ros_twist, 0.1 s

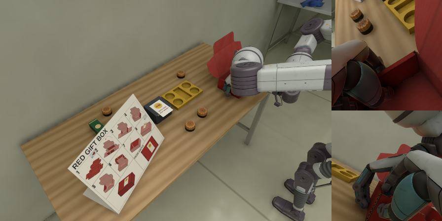R 590 113 853, 71 13 -69, 70 3 72, 30, tips 22 33 153, 30 83 155, 6 83 154. L 662 128 803, 7 -14 -99, -4 -99 14, 9, tips 22 -48 152, 30 -74 154, 6 -79 153. Base. Camera 188 1099 1697, 52 -46 -72, -69 -72 -4

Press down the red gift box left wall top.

right_twist: {linear: {x: -0.004, y: 0.003, z: -0.035}, angular: {x: 0.00, y: 0.00, z: 0.00}}
right_gripper: {position: 0.030}
right_thumb: {thumb_x: 0.000, thumb_y: 0.000, thumb_z: 0.000}
right_index: {index_x: 0.000, index_y: 0.000, index_z: 0.000}
right_middle: {middle_x: 0.000, middle_y: 0.000, middle_z: 0.000}
left_twist: {linear: {x: 0.000, y: 0.000, z: 0.000}, angular: {x: 0.00, y: 0.00, z: 0.00}}
left_gripper: {position: 0.000}
left_thumb: {thumb_x: 0.000, thumb_y: 0.000, thumb_z: 0.000}
left_index: {index_x: 0.000, index_y: 0.000, index_z: 0.000}
left_middle: {middle_x: 0.000, middle_y: 0.000, middle_z: 0.000}
cmd_vel: {linear: {x: 0.000, y: 0.000}, angular: {z: 0.00}}
